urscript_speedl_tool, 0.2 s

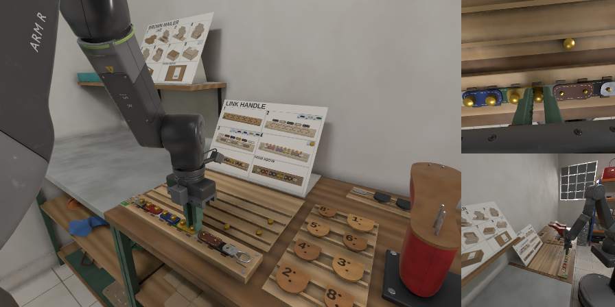R -92 340 440, 0 100 0, 81 0 -58, 14. Base. Camera 381, 0 35 94, 100 1 0

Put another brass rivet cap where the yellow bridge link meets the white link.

speedl(in_tool([0.004, -0.002, 0.003, 0.00, 0.00, 0.00]), a=5)
rq_move(188)
set_base([0.000, 0.000, 0.00])
